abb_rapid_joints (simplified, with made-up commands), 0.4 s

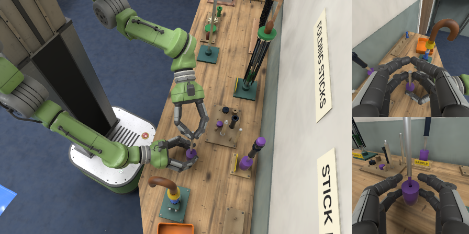R joints -4 -15 16 62 110 -37 -14, 520 -37 48, 76 57 -31, 60 -80 0, 29, tips 18 -23 147, 18 22 147, -18 23 147, -18 -23 147. L joints -14 -21 35 89 56 -69 63, 521 -41 212, 52 -65 -55, -79 -61 -2, 0, tips 18 7 146, 18 -7 146, -18 -10 147, -18 10 147. Torso joints 783. Base. Camera 633 -322 832, -26 43 -87, 88 48 -2
T_ROB_R: MoveAbsJ [-3.7,-14.8,15.6,61.7,109.6,-37.4,-13.9], v10, fine, tool0;
T_ROB_R: g_MoveTo 28.9;
T_ROB_R: Set_thumb [18.4,-22.5,146.6];
T_ROB_R: Set_index [18.4,22.4,146.6];
T_ROB_R: Set_middle [-18.4,23.3,146.5];
T_ROB_R: Set_ring [-18.4,-23.3,147.0];
T_ROB_L: MoveAbsJ [-13.6,-21.5,35.4,89.0,55.8,-69.1,63.1], v10, fine, tool0;
T_ROB_L: g_MoveTo 0.0;
T_ROB_L: Set_thumb [18.4,6.6,146.0];
T_ROB_L: Set_index [18.4,-6.6,146.0];
T_ROB_L: Set_middle [-18.4,-10.2,146.8];
T_ROB_L: Set_ring [-18.4,10.0,146.7];
Set_torso [783.0];
Set_base [0.0,0.0,0.0];

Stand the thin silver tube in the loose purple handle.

T_ROB_R: MoveAbsJ [-3.7,-14.7,15.5,61.6,109.7,-37.4,-14.0], v10, fine, tool0;
T_ROB_R: g_MoveTo 29.4;
T_ROB_R: Set_thumb [18.4,-22.7,146.6];
T_ROB_R: Set_index [18.4,22.7,146.7];
T_ROB_R: Set_middle [-18.4,17.4,144.7];
T_ROB_R: Set_ring [-18.4,-16.5,145.6];
T_ROB_L: MoveAbsJ [-13.5,-21.2,34.7,88.3,55.9,-68.2,62.0], v20, fine, tool0;
T_ROB_L: Set_thumb [18.4,4.2,145.2];
T_ROB_L: Set_index [18.4,-3.3,144.7];
T_ROB_L: Set_middle [-18.4,-3.0,144.1];
T_ROB_L: Set_ring [-18.4,2.9,144.0];
